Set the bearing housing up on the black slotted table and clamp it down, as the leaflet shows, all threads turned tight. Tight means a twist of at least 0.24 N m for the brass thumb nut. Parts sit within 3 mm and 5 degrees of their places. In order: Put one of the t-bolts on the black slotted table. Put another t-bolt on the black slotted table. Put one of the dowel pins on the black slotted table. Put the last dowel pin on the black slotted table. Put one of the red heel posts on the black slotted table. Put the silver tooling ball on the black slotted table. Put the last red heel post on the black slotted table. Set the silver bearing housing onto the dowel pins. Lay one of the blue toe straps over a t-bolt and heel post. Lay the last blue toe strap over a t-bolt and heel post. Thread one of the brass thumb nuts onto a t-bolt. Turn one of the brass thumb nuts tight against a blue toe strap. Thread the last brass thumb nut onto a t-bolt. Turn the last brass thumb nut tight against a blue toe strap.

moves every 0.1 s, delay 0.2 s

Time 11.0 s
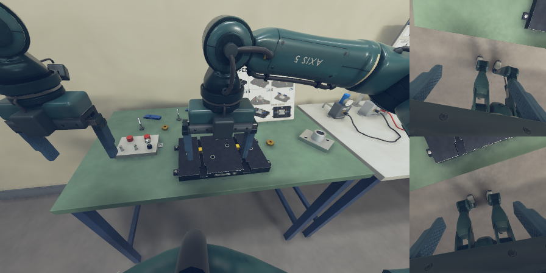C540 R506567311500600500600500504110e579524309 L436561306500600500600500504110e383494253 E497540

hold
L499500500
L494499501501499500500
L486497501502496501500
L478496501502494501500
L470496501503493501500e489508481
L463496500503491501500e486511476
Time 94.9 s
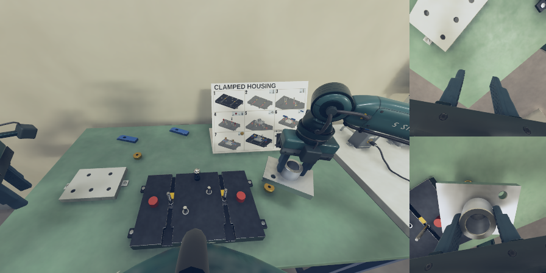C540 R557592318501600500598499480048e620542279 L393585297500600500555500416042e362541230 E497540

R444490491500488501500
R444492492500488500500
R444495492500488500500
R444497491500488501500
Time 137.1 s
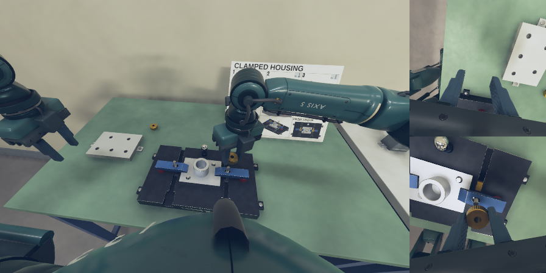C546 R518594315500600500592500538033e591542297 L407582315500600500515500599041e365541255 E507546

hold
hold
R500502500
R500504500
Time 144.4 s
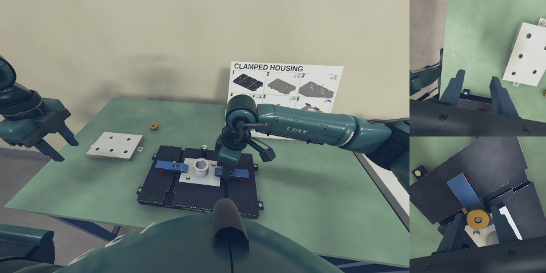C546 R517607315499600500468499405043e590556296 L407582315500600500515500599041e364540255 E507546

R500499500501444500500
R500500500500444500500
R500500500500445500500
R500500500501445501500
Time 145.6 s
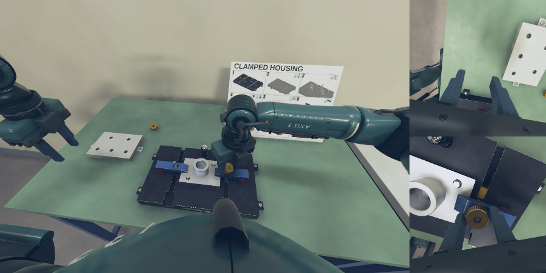C546 R517607316499600499588501548035e590550297 L407582315500600500515500599041e364540255 E507546

R500500500499549500500
R500500500499555500495
R500500500499556500500
R500500500499556500500e499501500
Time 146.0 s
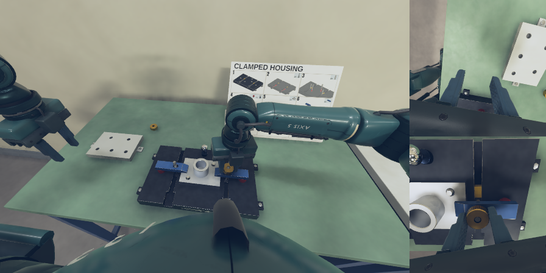C546 R517607315499600499600501499034e590551297 L407582315500600500515500599041e364540255 E507546

R500500500499557500500
R500500500499557500500
R500500500499556500500
R500500500499556500500
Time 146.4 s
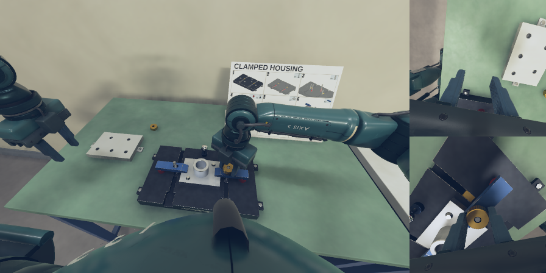C546 R517607316499600500566500425034e590552297 L407582315500600500515500599041e364540255 E507546

R500500500499556500500
R499500500499556500500
R499500500499556500500
R500500500499557500500
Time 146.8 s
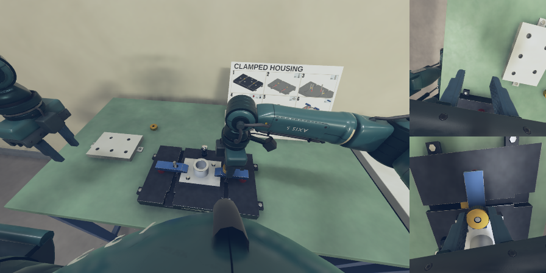C546 R517608316500600500490500401034e590555297 L407582315500600500515500599041e364540255 E507546

R500500499499557500500
R500499499499556500500
R500499500499556500500
R499499500499556500500
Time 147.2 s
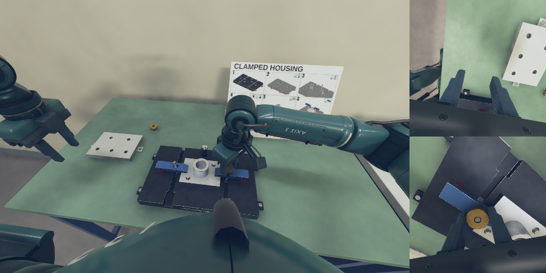C546 R517608316500600500419500441034e589557296 L407582315500600500515500599041e364540255 E507546

R499499500499557500500
R499499500499556501500
R500499500499556501500
R500499500500556500500
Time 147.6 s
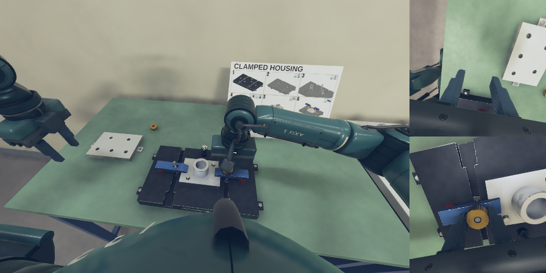C546 R517608315500600499405500530034e588561295 L407582315500600500515500599041e364540255 E507546

R499499500500553500500
R499499500500534500500
hold
R500499500500502501500
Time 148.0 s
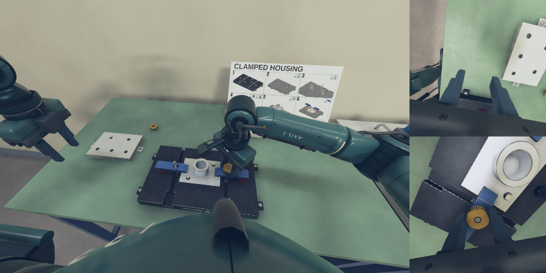C546 R517608315500600500444500583034e588564295 L407582315500600500515500599041e364540255 E507546

hold
hold
hold
hold
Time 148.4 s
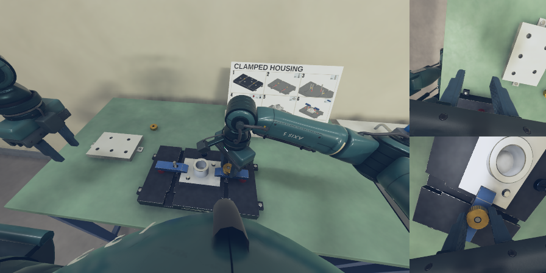C546 R517608315500600499448500585034e588565294 L407582315500600500515500599041e364540255 E507546

hold
R499498500
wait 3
R500499500500492500510
R500499500500482500509
R500500500500466500500
R500501500501452501500
R500500500501445501500
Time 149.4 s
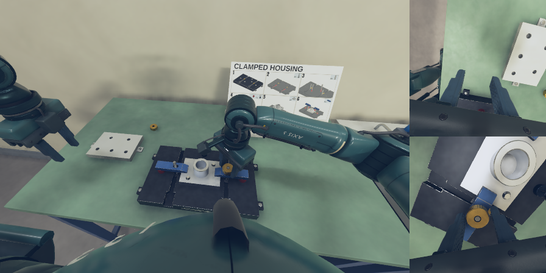C546 R517607315500600499437500578043e588564295 L407582315500600500515500599041e364540255 E507546

R500500500501444500500
R500500500501444500500
R500500500501444500500
R501500500501444500500
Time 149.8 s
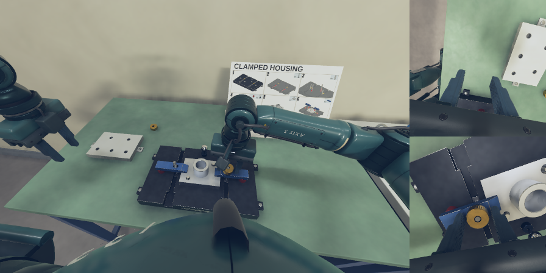C546 R517607316500600500401500513043e589561296 L407582315500600500515500599041e364540255 E507546

R500500500501444500500
R500500500500443500500
R500500500500443500500
R500500500501444501500
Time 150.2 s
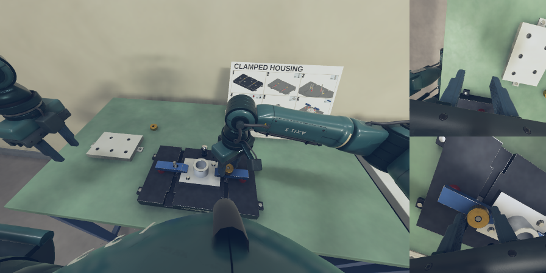C546 R517607316500600500423500436043e589558296 L407582315500600500515500599041e364540255 E507546

R500500499501444501500
R500500500501444500500
R500500500501444500500
R500500500500444500500
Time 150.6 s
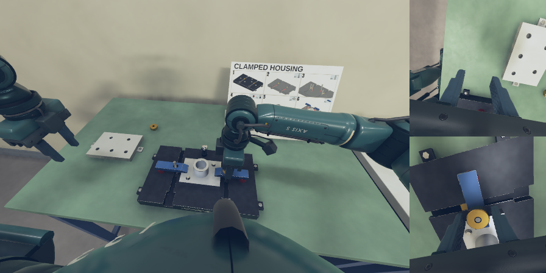C546 R517607315499600500496500400043e590555296 L407582315500600500515500599041e364540255 E507546

R500500500500444500500
R499500500501444501500
R500500500501443501500
R500500500501443500500
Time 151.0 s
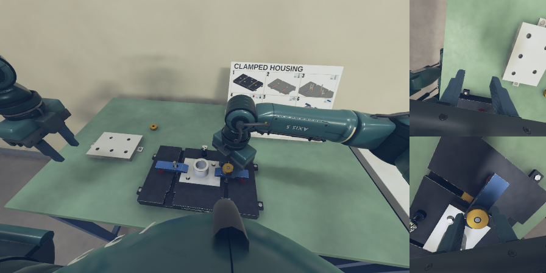C546 R517607316500600499571500430043e590553297 L407582315500600500515500599041e364540255 E507546

R500500500501444500500
R500500500501444500500
R500500500501449500488
R500500500500474500500
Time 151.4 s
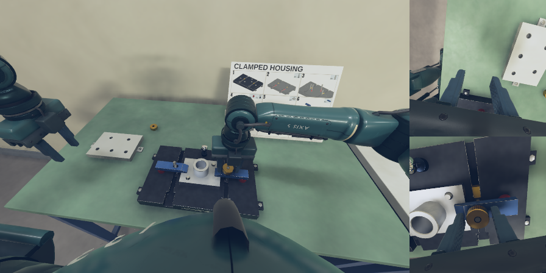C546 R517608316499600500600501506043e590551297 L407582315500600500515500599041e364540255 E507546

R500500500499505500500
R500500500499532500500
R500500500500548500500
R500500500500555500495
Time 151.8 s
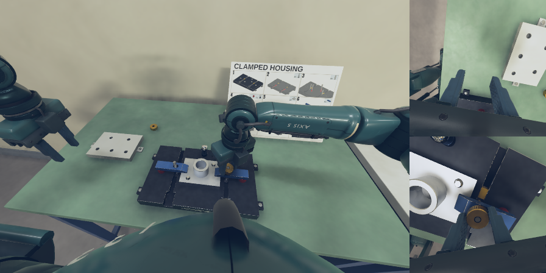C546 R517607316499600499593501537034e590550297 L407582315500600500515500599041e364540255 E507546

R500500500499556500500e500500500
R500500500499557500500
R500500500499557500500
R500500500499556500500
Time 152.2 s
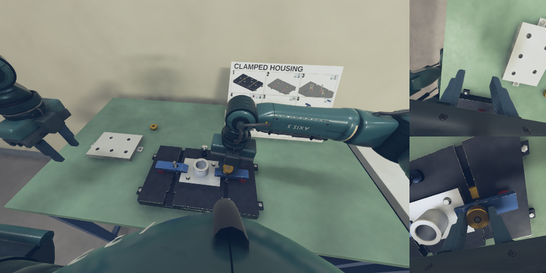C546 R517607316499600500595500469034e590551297 L407582315500600500515500599041e364540255 E507546

R500500500499556500500
R500500500499556500500
R499500500499556500500
R499500500499556500500
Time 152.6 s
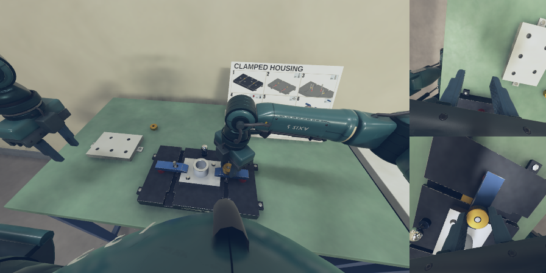C546 R517607316500600500531500405034e590553297 L407582315500600500515500599041e364540255 E507546

R500499499499557500500
R500499499499557500500
R500499500499556500500
R500499500499556500500
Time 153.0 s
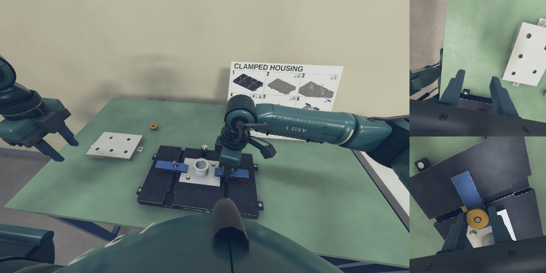C546 R517607316500600499460500408034e589555297 L407582315500600500515500599041e364540255 E507546

R499499500499556500500
R499499500499557500500
R500499500500556500500
R500499500500556501500
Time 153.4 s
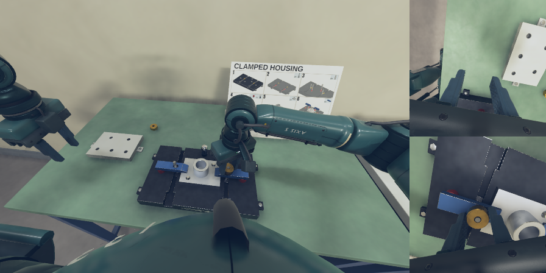C546 R517607316500600499405500468034e589558296 L407582315500600500515500599041e364540255 E507546

R500499500499557501500
R499499500499557500500
R499499500499552500500
R499499500500533500500
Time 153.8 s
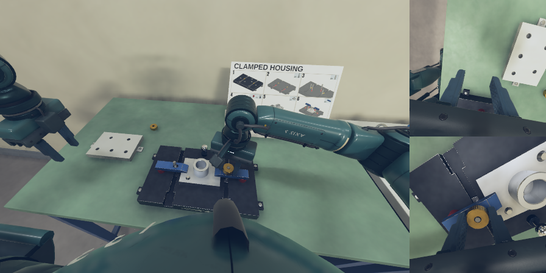C546 R517608315500600499413500549034e589561295 L407582315500600500515500599041e364540255 E507546

R500499500500513501500
hold
hold
R499499500500492500510
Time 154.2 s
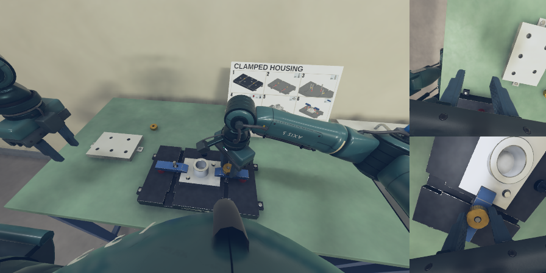C546 R517608315500600499447501585034e588564295 L407582315500600500515500599041e364540255 E507546

R499500500501481500509
R500501500501466500500
R501501500501452500500
R501500500500445500500
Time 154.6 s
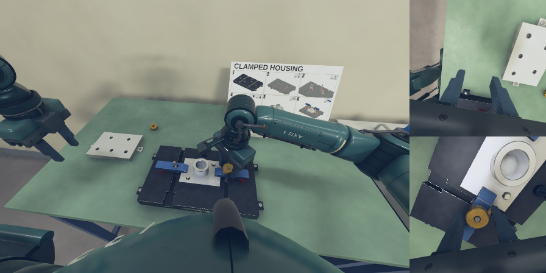C546 R517607315500600500437500578044e588563295 L407582315500600500515500599041e364540255 E507546

R500500500500444500500
R500500500501444501500
R500501500501444501500
R500500500501444500500
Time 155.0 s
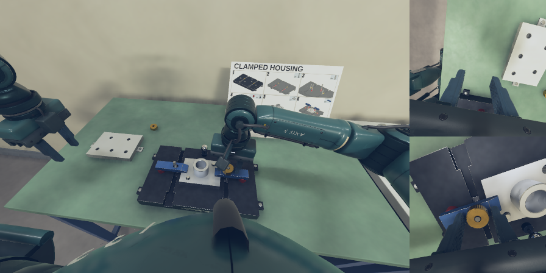C546 R517607316500600499401500513043e589560296 L407582315500600500515500599041e364540255 E507546

R500500500501444500500
R499500500501443500500
R500499500501444500500
R500500500501444500500
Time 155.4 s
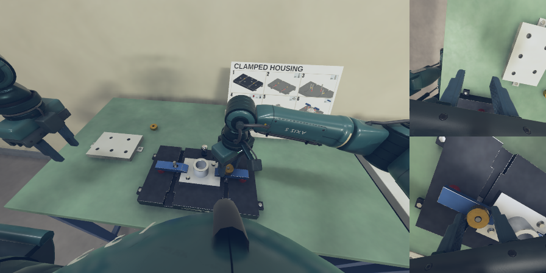C546 R517608316500600500424500435043e589557296 L407582315500600500515500599041e364540255 E507546

R500500500500444500500
R500500500500444501500
R500500500501444501500
R500500499501443500500
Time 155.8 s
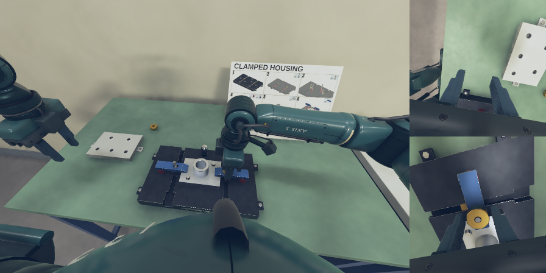C546 R517608316500600500497500400043e589554297 L407582315500600500515500599041e364540255 E507546

R500500500501443500500
R500500500501444500500
R500500500501444500500
R500500500500444500500
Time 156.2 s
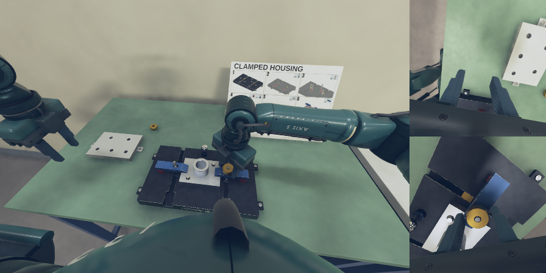C546 R517608316499600500579500438043e590552297 L407582315500600500515500599041e364540255 E507546

R500500500500444500500
R500500500501444500500
R500500500501449500488
R500500500500474500500
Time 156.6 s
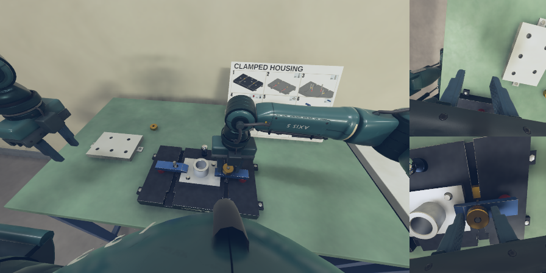C546 R517608316500600499600500506043e590550297 L407582315500600500515500599041e364540255 E507546

R500500500500505500500
R500500500500532500500
R500500500499548500500
R500500500499555500495
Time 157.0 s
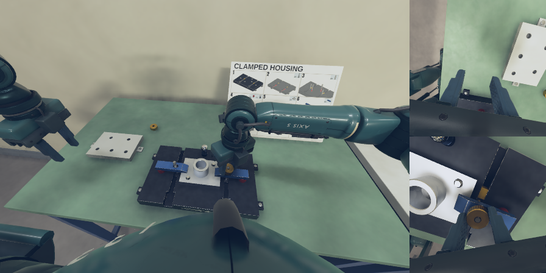C546 R517608316500600500590500543034e590550297 L407582315500600500515500599041e364540255 E507546

R500500500499556500500
R500500500499556500500
R500500500499556500500e500500500
R500500500499556500500
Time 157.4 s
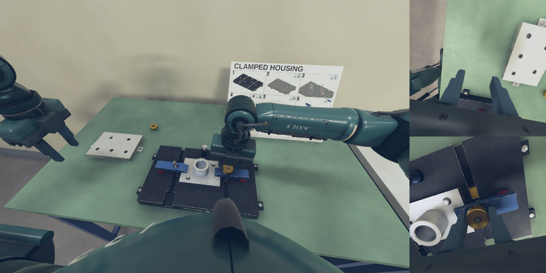C546 R517608316500600500595500469034e590552297 L407582315500600500515500599041e364540255 E507546

R500500499499557500500
R499499499499557500500
R499499500499556500500
R499499500499556500500
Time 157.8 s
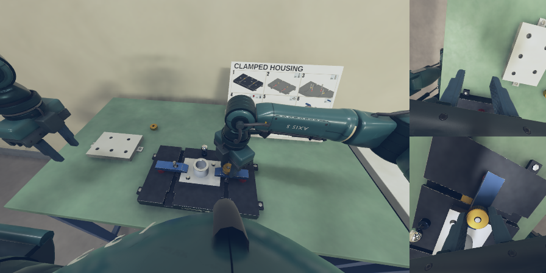C546 R517608316500600499541500409034e590552297 L407582315500600500515500599041e364540255 E507546

R500499500500556500500
R500499500500556500500
R500499500499557500500
R499499500499557500500
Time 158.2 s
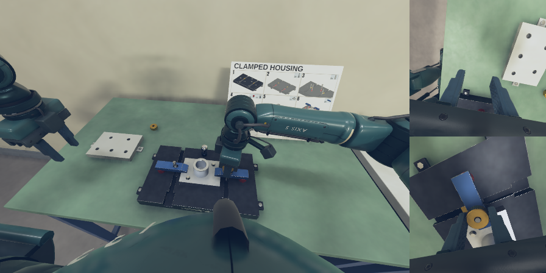C546 R517608315500600499460500408034e589555297 L407582315500600500515500599041e364540255 E507546

R499499500499556500500
R500499500500556501500
R500499500500556501500
R500499500499556500500
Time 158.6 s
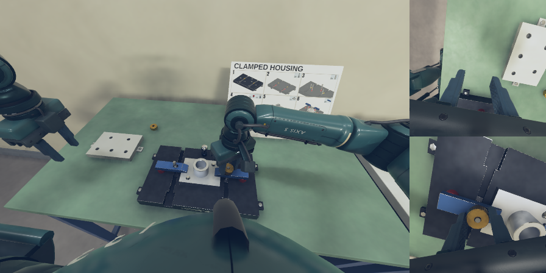C546 R517608315500600499405500468034e589558296 L407582315500600500515500599041e364540255 E507546

R499499500499556500500
R499499500499557500500
R499499500499553501500
R500499500500533501500
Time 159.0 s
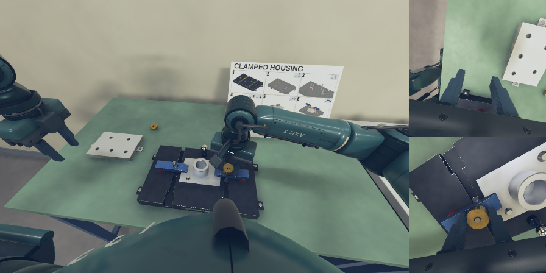C546 R517608315500600500418501557034e588562295 L407582315500600500515500599041e364540255 E507546

R500499501500512501500
R500499501500502500500
hold
R500499500501499500510
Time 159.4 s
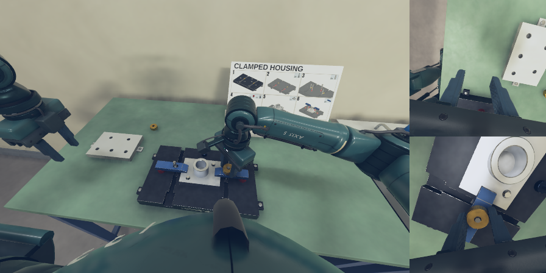C546 R517608315500600499447500584034e588563295 L407582315500600500515500599041e364540255 E507546

R500499500501493501509
R500500500500483501500
R500501500500466500500
R500501500501452500500
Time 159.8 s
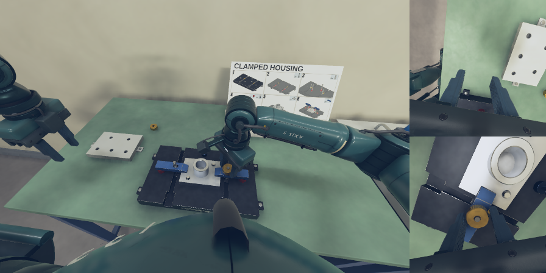C546 R517608316499600500443500582043e588563295 L407582315500600500515500599041e364540255 E507546

R500500500501445500500
R500500499501444500500
R500500499501444500500
R500501500501444500500
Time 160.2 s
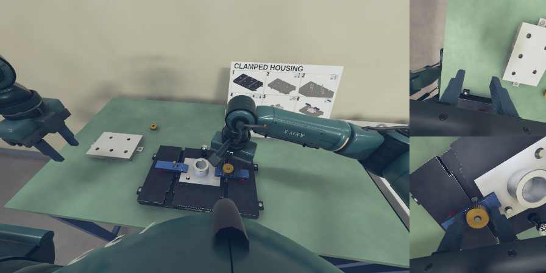C546 R517608316500600499406500533043e589560296 L407582315500600500515500599041e364540255 E507546

R500500501501444500500
R500500500501443500500
R500500500500443501500
R500500500500444501500
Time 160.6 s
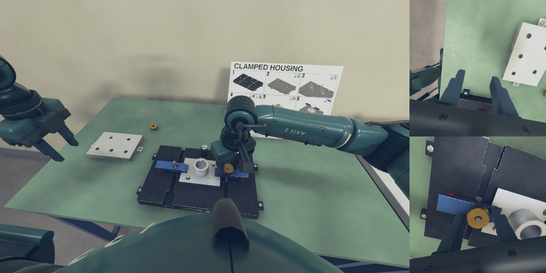C546 R517608316500600500412500453043e589557296 L407582315500600500515500599041e364540255 E507546

R500500500501444500500
R499500500501444500500
R499500500501444500500
R500500500501444500500
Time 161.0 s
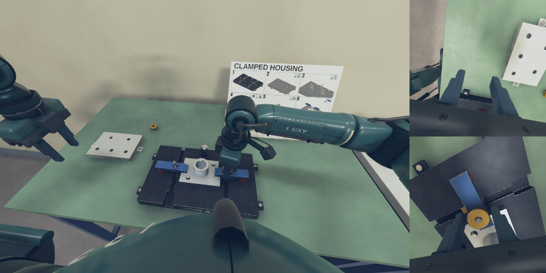C546 R517608316500600499476499403043e590555297 L407582315500600500515500599041e364540255 E507546

R501500499500444501500
R500500500500444501500
R500500500501444500500
R500500500501444500500
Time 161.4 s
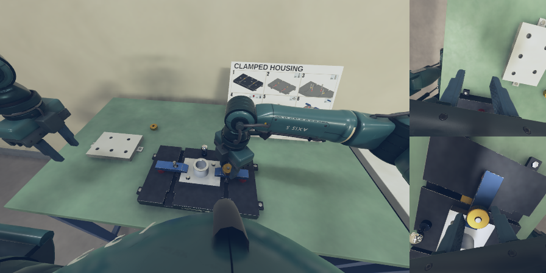C546 R517608315500600499556500417043e590553297 L407582315500600500515500599041e364540255 E507546

R500500500501444500500
R500500500501444500500
R500500500501444500500
R500500500500448500488
